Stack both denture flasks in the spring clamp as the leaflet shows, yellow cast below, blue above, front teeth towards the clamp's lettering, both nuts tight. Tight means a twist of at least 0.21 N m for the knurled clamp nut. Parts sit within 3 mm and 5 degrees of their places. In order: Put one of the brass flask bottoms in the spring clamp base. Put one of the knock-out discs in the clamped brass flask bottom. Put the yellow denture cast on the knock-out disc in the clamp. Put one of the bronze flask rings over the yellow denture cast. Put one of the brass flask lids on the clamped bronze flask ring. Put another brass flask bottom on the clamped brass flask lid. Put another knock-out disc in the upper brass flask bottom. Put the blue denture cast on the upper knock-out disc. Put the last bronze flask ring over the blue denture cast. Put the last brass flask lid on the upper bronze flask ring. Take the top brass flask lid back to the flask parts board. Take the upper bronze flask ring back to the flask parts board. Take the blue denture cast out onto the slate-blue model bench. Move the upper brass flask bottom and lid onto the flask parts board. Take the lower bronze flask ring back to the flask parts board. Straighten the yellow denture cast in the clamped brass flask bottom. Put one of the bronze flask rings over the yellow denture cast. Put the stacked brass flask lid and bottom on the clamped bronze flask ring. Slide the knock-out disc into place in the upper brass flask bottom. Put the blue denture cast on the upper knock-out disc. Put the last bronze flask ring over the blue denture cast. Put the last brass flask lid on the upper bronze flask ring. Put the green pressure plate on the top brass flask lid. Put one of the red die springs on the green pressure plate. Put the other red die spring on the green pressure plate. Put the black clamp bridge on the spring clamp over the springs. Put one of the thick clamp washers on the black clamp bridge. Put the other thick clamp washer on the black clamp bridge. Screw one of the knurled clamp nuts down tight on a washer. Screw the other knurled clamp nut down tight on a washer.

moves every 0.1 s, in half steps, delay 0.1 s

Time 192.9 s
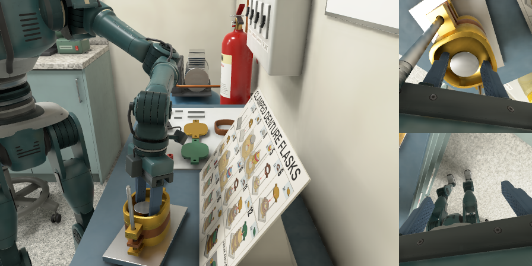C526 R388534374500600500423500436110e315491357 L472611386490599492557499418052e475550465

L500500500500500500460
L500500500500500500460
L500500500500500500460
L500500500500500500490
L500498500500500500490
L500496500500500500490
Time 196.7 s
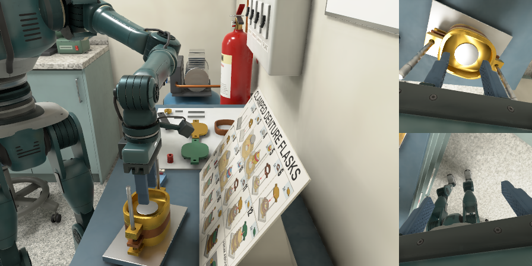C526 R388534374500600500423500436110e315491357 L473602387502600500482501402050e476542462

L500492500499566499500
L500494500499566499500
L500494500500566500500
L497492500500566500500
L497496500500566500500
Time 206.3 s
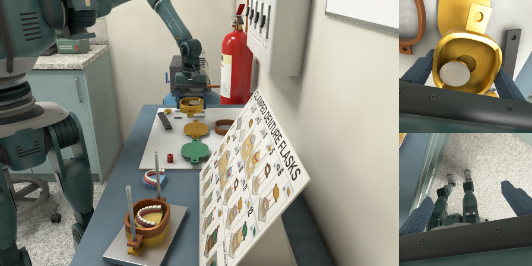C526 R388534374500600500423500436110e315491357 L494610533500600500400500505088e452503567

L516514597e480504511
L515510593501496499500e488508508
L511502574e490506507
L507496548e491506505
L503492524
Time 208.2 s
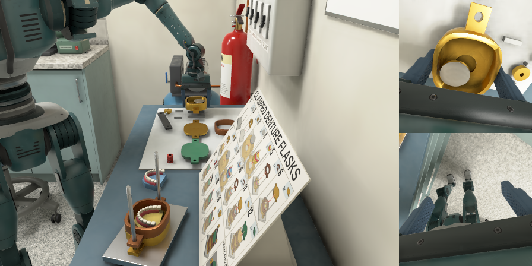C526 R388534374500600500423500436110e315491357 L498618559500600500400500501088e449506570

L499518499
L499508499
L499500501
hold
L497492500
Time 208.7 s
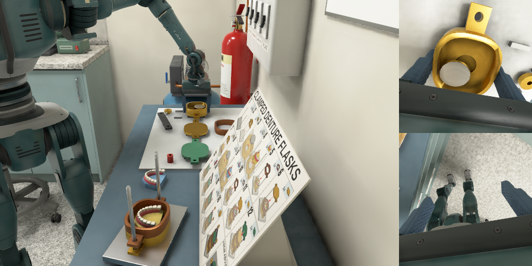C526 R388534374500600500423500436110e315491357 L498624559500600500400500501088e453509568

hold
hold
L500498500500500500510
L500498500500500500508
hold
hold
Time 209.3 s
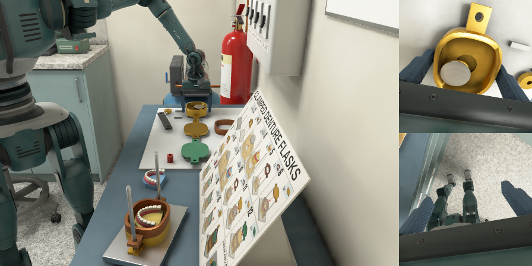C526 R388534374500600500423500436110e315491357 L498623559500600500400500501096e453509568

hold
L497488500
L497470497
L496450481
L494436459500502500500e467470511
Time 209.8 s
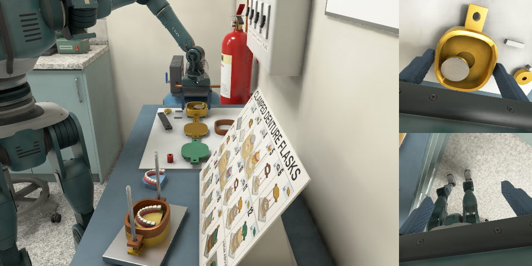C526 R388535374500600500423500436110e315491357 L497619559500600500400500501096e451507569

L488440432
L485450410500504500500
L483462399
L481468397500504500500
L481472397499504501500e523508490
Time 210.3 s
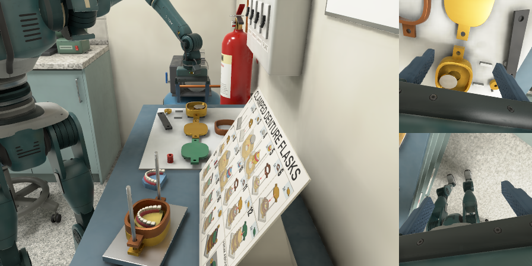C526 R388535374500600500423500436110e315491357 L494605536500600500400500504096e447500569

L483476396499506501500e530520488
L484478395500506500500e539524483
L481480395500504500500e546528476
L481482395501504501500e552534474
L484482395500506500500
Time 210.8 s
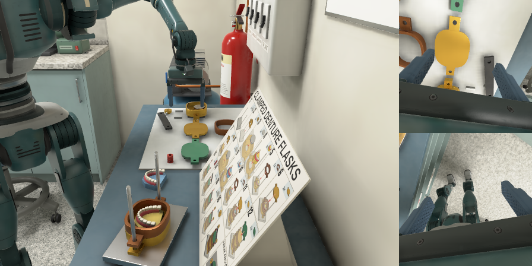C526 R388535374500600500423500436110e315491357 L490598507500600500400500508096e457505565

L484482395500506500500
L483484396499506501500
L483486393499506501500
L484486395500506500500
L484488395500506500500
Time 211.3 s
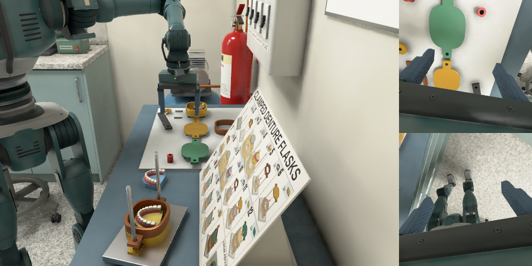C526 R388534374500600500423500436110e315491357 L485594477500600500401500514096e474517550

L483488393500504500500
L483488393500504500500
L483490393500506500500
L484492392500506500500e528526392
L484492392500506500500
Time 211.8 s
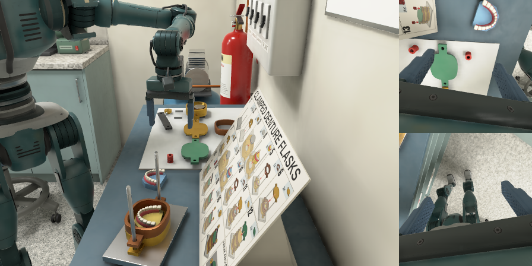C526 R388534374500600500423500436110e315491357 L481591446500600501402500519096e487530524

L483492393497506500500
L483492393497504500500
L486494393500504500500
L484496392500504500500
L483498393499504499500
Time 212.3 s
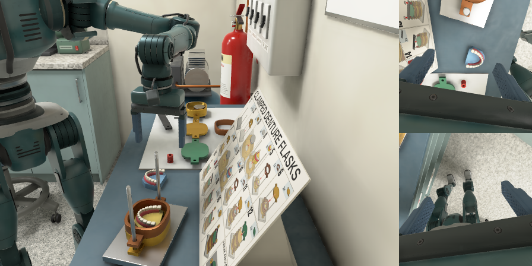C526 R388534374500600500423500436110e315491357 L477590416500600501403499523096e489535493

L483500393499504499500
L484504392497504500500
L485516399
L491546435500502500500
L497570473
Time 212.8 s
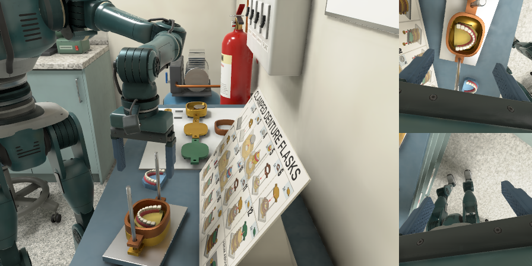C526 R388534374500600500423500436110e315491357 L472592388500600501403500526096e480536464

L502564496497500500500
L504544502
L503520500
L500506500
hold
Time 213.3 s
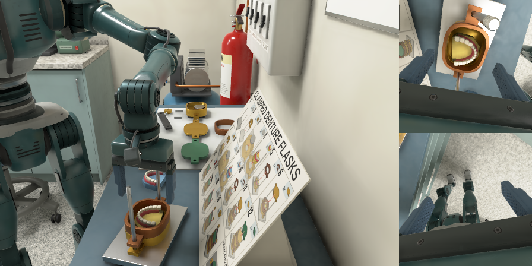C526 R388534374500600500423500436110e315491357 L472604386500600500404500526096e476541461

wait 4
L501502501
hold
hold
hold
L500508500500500500504
L500518500
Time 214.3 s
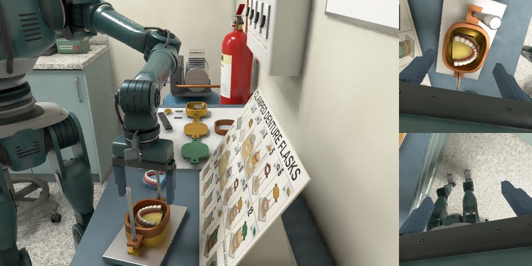C526 R388534374500600500423500436110e315491357 L472604387500600500404500526096e476541461

L500530500500502500500
L501538499
L501540499
L500534500
L500526500
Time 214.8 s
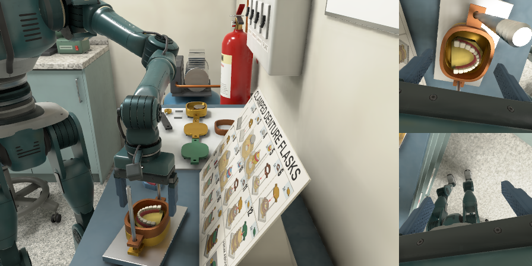C526 R388534374500600500423500436110e315491357 L473613386500600500404500527100e474545460

L500516500
L500508500
hold
hold
hold
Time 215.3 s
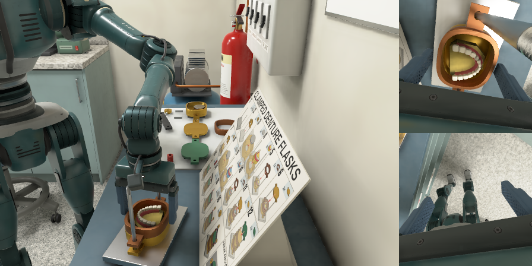C526 R388534374500600500423500436110e315491357 L473617387500600500404500527100e473546460

L500500500500500500460
L500500500500500500460
L500500500500500500460
L501500499500500500460
L501500499500500500490
L500500500500500500490
L500498500500500500490
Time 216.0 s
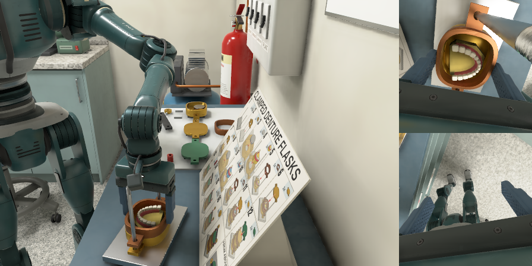C526 R388534374500600500423500436110e315491357 L473617387500600500404500528088e473546460

L500496500501500499500
L500490500501502499500
L500484500
L500472500
L500462500
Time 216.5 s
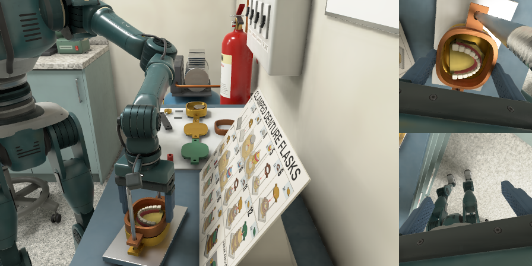C526 R388535374500600500423500436110e315491357 L473616387500600501404500528088e474546460

L500450500
L500444500
L500440500
L500438500
L500434500
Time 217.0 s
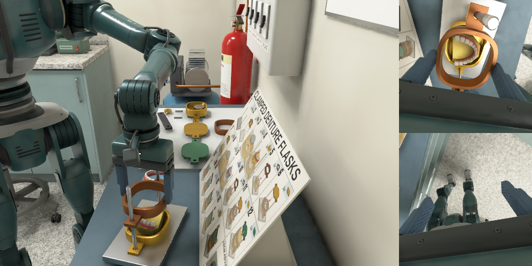C526 R388534374500600500423500436110e315491357 L473603387500600501404500528088e476540461

L499434501
L500438503
L499442501
L501448501
L501456501
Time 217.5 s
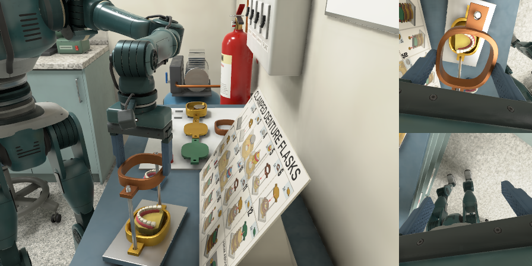C526 R388535374500600500423500436110e315491357 L472586386500600501404500528088e479532461

L499470501
hold
L500496500
hold
hold
L500484500
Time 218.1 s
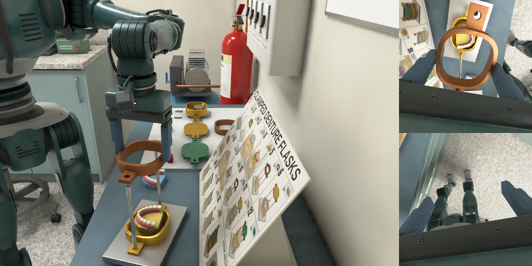C526 R388535374500600500423500436110e315491357 L473580387500600501404500528088e479530461

L498470504
L497460530
L498462559500498500500
L498480583500494500500
L496504599500492500500
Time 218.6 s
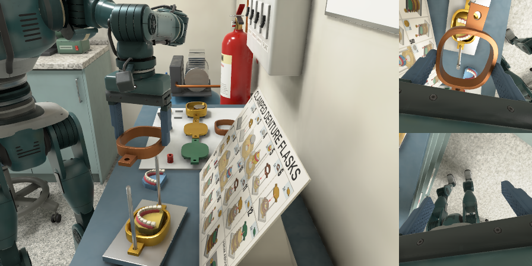C526 R388535374500600500423500436110e315491357 L472573393500600500404500527088e483527467

L496520605501492499500
L498526603503494500500
L496532602501492501500
L498536600501492501500
L498538600501492501500
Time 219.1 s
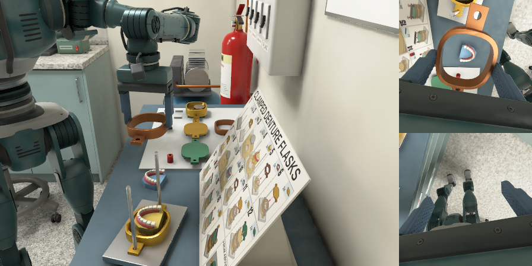C526 R388535374500600500423500436110e315491357 L471578420501600500402501520088e490531493

L496540599500490500500
L495542597500490500500
L495542595501492501500
L496544593501492501500
L496546593500492500500
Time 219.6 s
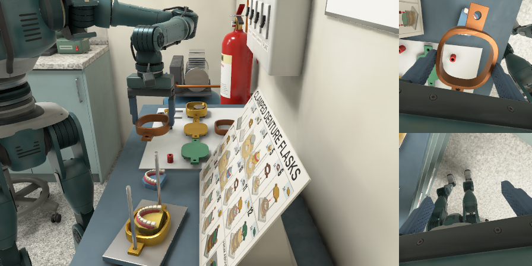C526 R388534374500600500423500436110e315491357 L470589448500600500401500512088e488531521

L496546593500492500500
L497548590500492500500
L498550589501492501500
L498552586501494501500
L497552579500494500500
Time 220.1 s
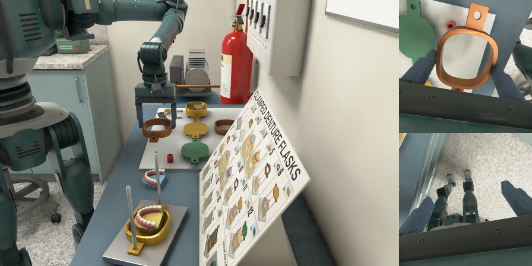C526 R388534374500600500423500436110e315491357 L469603474500600500400500504088e478523544

L496548566501494499500
L500536544
L499522523500498500500
L500510508
hold
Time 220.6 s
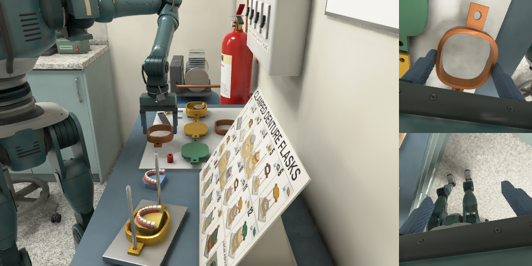C526 R388534374500600500423500436110e315491357 L468615489500600500400500501088e474518551

hold
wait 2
L500510500
L500524500
L500530500
L500530500
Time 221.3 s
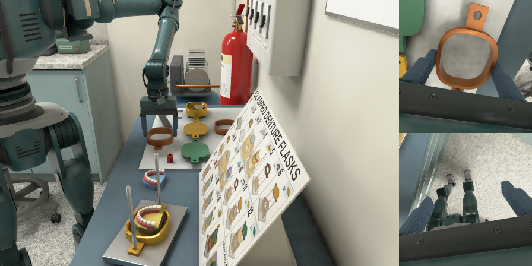C526 R388534374500600500423500436110e315491357 L469619489500600500400500501088e474519550

L499524499
L499514499
L500506500
hold
hold
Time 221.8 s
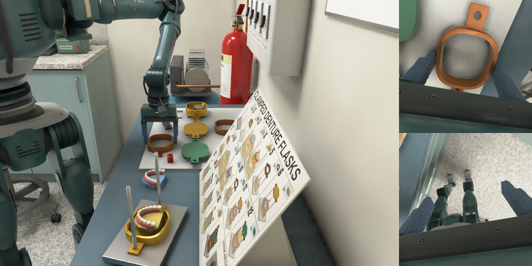C526 R388534374500600500423500436110e315491357 L468624489500600500400500501088e476522548

L499506501500500500510
L499506501500500500508
L500504500
hold
L501498501
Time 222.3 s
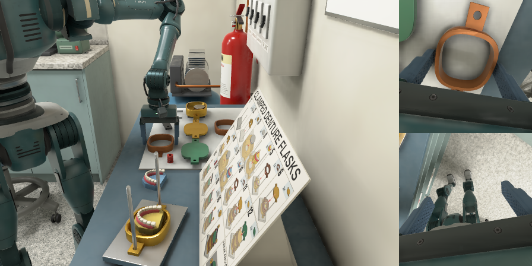C526 R388535374500600500423500436110e315491357 L468625489499600500400499501096e476523548

L500488500
L500474497
L496456481499492499500
L494444459494484500500
L491448432492474500500
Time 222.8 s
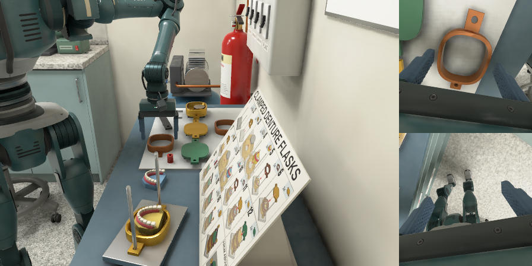C526 R388534374500600500423500436110e315491357 L468618486500600499400500496096e475521549

L489456412487466498500
L488464402485462498500
L488468399486460497500
L490470398485456495500e533542426
L491472396483454494500
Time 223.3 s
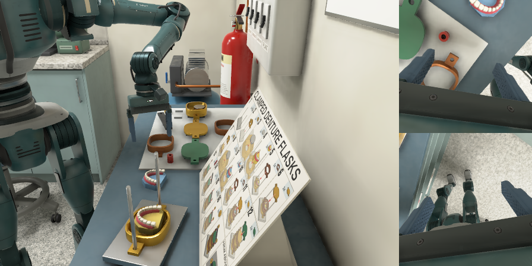C526 R388534374500600500423500436110e315491357 L465607460506599487407500463096e481529539

L493474398483452491500
L491476399485450490500
L494476399486450488500
L495476398488450487500
L494478399488452487500
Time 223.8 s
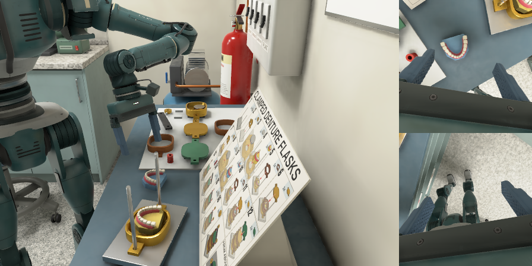C526 R388534374500600500423500436110e315491357 L463600432524595480434501425096e487542512

L495480401489454485500
L495482401492456486500e471516372
L492484401493458487500e470486370
L494488402495462486500e468462374
L499494405496468487500e462452385
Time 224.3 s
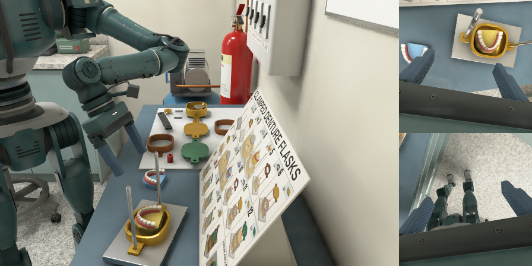C526 R388535374500600500423500436110e315491357 L462595404545588487472500404096e481548476

L511514424497476491500e463474422
L522532450499486496500e472500458
L521536475499494499500
L517528492
L510516499
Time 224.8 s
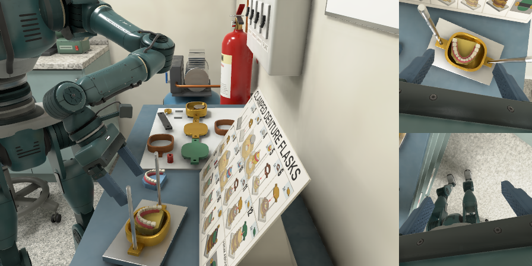C526 R388535374500600500423500436110e315491357 L466600388553585494489500401096e473543457

hold
hold
hold
L500502500501502499477
L503504497
L506508497
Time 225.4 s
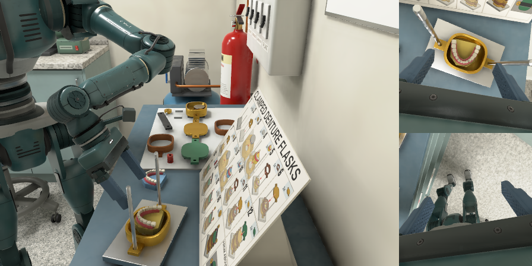C526 R388534374500600500423500436110e315491357 L467601389553585494487500401094e473543458

L508514500
L511518500
L514520498
L516524496
L516526496
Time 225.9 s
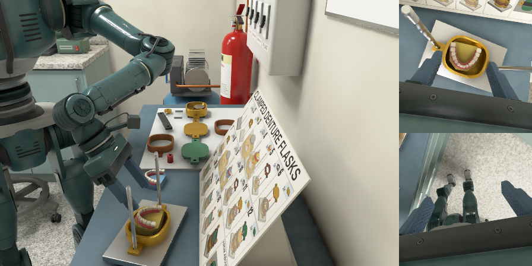C526 R388534374500600500423500436110e315491357 L470605388553585494487501401073e473545458

L517528498
L517528498
L517526498
L514522498
L510518499
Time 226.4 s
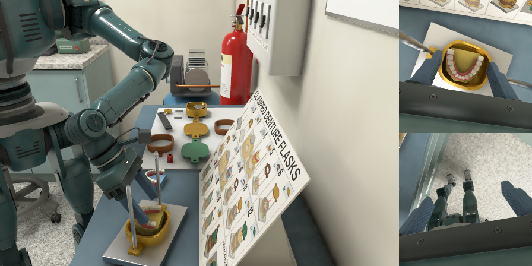C526 R388534374500600500423500436110e315491357 L474613387553585494487501401073e472547459

L508514500
L507510499
L504508499
hold
hold
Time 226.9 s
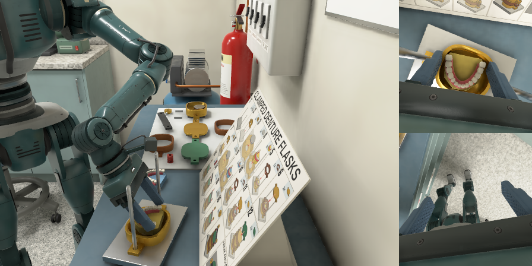C526 R388534374500600500423500436110e315491357 L477617387553585494487501401073e471549459

hold
L500498500500500500460
L500500500500500500460
L500500500500500500460
L500500500500500500460
L500500500500500500490
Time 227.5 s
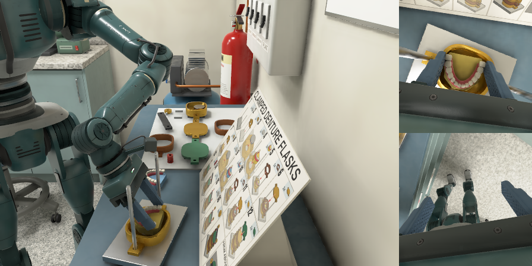C526 R388534374500600500423500436110e315491357 L477617387553584494487501401063e471549459

L500500500500500500490
L500500500500500500490
L500498500
L501496499500504500500
L500494494500512500500
L500494492500518500500
L502496490499520499500
L502498493499516499500
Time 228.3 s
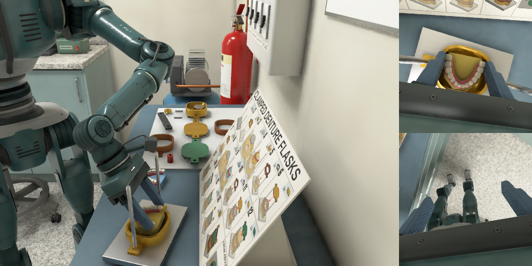C526 R388534374500600500423500436110e315491357 L477616386552584489477501403063e472548460

hold
hold
L499500499500500503500
L499502499
hold
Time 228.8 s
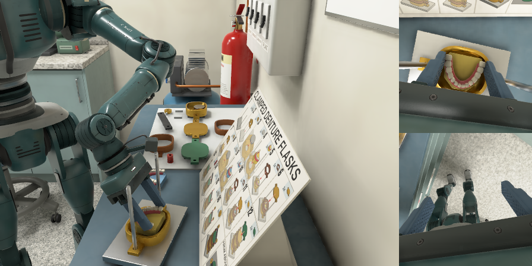C526 R388534374500600500423500436110e315491357 L477616385551585485472500404063e473548461

L499504501
hold
L500504500
hold
hold
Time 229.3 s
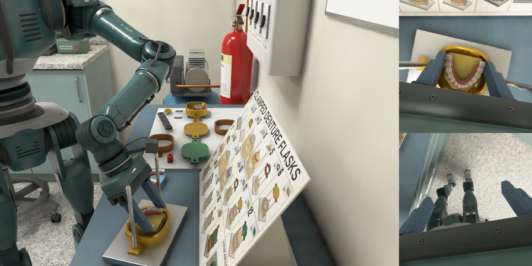C526 R388534374500600500423500436110e315491357 L477617385551585485472500404063e473548461

L500500500500500500510
L500500500500500500506
hold
hold
L500498500
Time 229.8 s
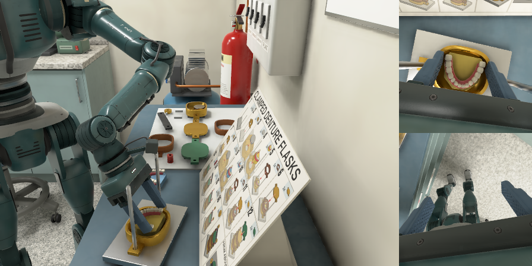C526 R388534374500600500423500436110e315491357 L477617385551585486472500404069e473548461

L500488500
L496478504501502501500
L473472515501508504500
L448472529501516507500
L443478556503524509500
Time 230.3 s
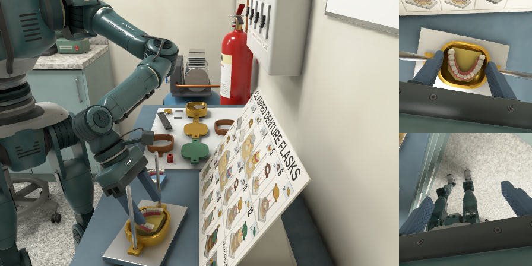C526 R388535374500600500423500436110e315491357 L472612387548586484468500405069e475546462

L453486579505528509500
L470494591507530510500e541482577
L484500591508532512500
L492502589509534513500
L497506588509534513500
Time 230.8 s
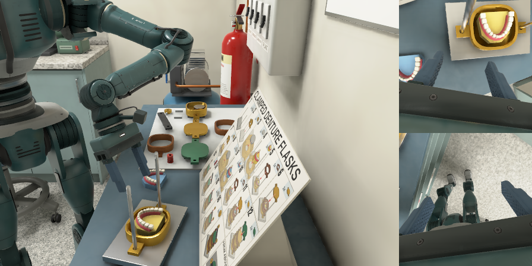C526 R388534374500600500423500436110e315491357 L463609409534591477443500418069e484543480

L500506585510532510500
L503506582511532509500
L504506581511532509500
L505508579511532509500
L508508580512532508500e500468579
